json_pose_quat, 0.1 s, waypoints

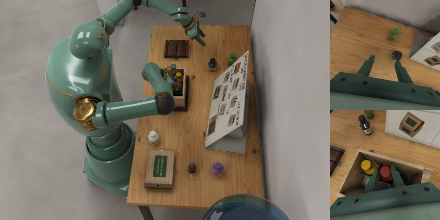R 448 82 940, 58 24 -78, 39 -92 0, 34. L 609 304 1017, 54 -4 -84, -7 -100 0, 58. Base. Camera 442 -972 2264, -4 56 -83, 100 -5 -8
{"right": {"position": [0.448, 0.082, 0.940], "rotation": [0.065, -0.925, -0.188, -0.325], "gripper": 0.034}, "left": {"position": [0.609, 0.304, 1.017], "rotation": [0.012, 0.958, -0.035, 0.283], "gripper": 0.058}, "base": [0.000, 0.000, 0.000]}

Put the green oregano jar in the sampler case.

{"right": {"position": [0.448, 0.081, 0.971], "rotation": [0.061, -0.924, -0.190, -0.327]}, "left": {"position": [0.649, 0.290, 1.005], "rotation": [0.013, 0.958, -0.041, 0.283]}, "base": [0.000, -0.001, -0.001]}
